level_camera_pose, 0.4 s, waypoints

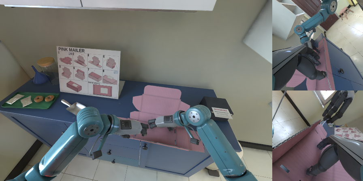R 126 545 286, 2 98 22, -98 -2 18, 81, tips 13 -2 124, 19 94 125, 4 94 125. L -3 471 219, 15 97 20, -97 19 -15, 49, tips 15 -15 125, 21 -79 126, 4 -79 125. Base. Head 10 44. Camera 1361, 0 69 72, 100 0 0
R532636322502598522402498518081t500500500i500500500m500500500 L499618305515597520403519485049t500500500i500500500m500500500 B500500500 E500500

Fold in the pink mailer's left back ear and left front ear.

R532640321501598521402497517078t503504501i502500500 L489618313531595501418527449050t500500499i499500500m501500500
